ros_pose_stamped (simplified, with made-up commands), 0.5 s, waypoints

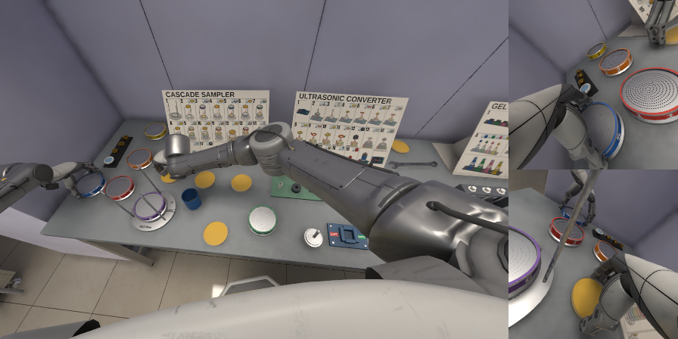R 637 270 820, 1 1 -100, 58 82 1, 79, tips 11 5 134, 25 99 135, 6 101 135, -11 96 132. L 633 585 826, -1 0 -100, -96 26 1, 97, tips 9 6 134, 26 -106 135, 7 -108 135, -11 -104 131. Base. Camera 128 -7 1483, 58 -10 -81, -16 -99 0
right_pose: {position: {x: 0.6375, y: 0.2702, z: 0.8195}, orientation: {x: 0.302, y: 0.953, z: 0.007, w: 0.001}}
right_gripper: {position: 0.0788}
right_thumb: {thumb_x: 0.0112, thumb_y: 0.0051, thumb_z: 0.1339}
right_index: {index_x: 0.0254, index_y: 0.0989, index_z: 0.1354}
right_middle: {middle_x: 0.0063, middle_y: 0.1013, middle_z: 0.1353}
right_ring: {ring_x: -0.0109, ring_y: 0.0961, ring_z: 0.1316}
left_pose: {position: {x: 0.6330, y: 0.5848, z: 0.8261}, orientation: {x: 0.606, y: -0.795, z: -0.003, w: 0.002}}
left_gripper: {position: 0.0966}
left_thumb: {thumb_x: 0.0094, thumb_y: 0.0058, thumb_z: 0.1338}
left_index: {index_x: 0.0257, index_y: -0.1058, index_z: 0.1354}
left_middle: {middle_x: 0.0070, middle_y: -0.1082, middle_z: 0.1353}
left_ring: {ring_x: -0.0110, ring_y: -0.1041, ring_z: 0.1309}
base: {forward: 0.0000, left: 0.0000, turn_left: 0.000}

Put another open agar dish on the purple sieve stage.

right_pose: {position: {x: 0.6380, y: 0.2702, z: 0.8418}, orientation: {x: 0.300, y: 0.954, z: 0.006, w: 0.001}}
right_gripper: {position: 0.0641}
right_thumb: {thumb_x: 0.0115, thumb_y: 0.0290, thumb_z: 0.1328}
right_index: {index_x: 0.0241, index_y: 0.0850, index_z: 0.1364}
right_middle: {middle_x: 0.0063, middle_y: 0.0899, middle_z: 0.1343}
right_ring: {ring_x: -0.0109, ring_y: 0.0913, ring_z: 0.1316}
left_pose: {position: {x: 0.6333, y: 0.5845, z: 0.8451}, orientation: {x: 0.607, y: -0.795, z: -0.001, w: 0.001}}
left_gripper: {position: 0.0816}
left_thumb: {thumb_x: 0.0095, thumb_y: -0.0268, thumb_z: 0.1355}
left_index: {index_x: 0.0241, index_y: -0.0861, index_z: 0.1367}
left_middle: {middle_x: 0.0068, middle_y: -0.0962, middle_z: 0.1353}
left_ring: {ring_x: -0.0110, ring_y: -0.0989, ring_z: 0.1319}
base: {forward: 0.0000, left: 0.0001, turn_left: 0.000}
